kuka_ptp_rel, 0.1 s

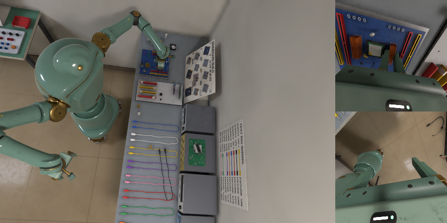R joints 38 143 -29 124 159 -85 25, 300 -458 276, 0 0 -100, 0 -100 0, 110. L joints 80 79 -78 107 112 -96 77, 445 435 40, 0 0 -100, 33 -94 0, 13. Torso joints 230. Base. Camera 647 -355 1371, 0 34 -94, 91 40 14

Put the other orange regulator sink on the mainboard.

R: PTP_REL {A1 0.07, A2 0.00, A3 -0.07, A4 0.01, A5 -0.01, A6 -0.01, A7 -0.04}
L: PTP_REL {A1 0.01, A2 0.03, A3 0.01, A4 0.08, A5 0.00, A6 -0.02, A7 0.06}
L: GRIP(28.2)
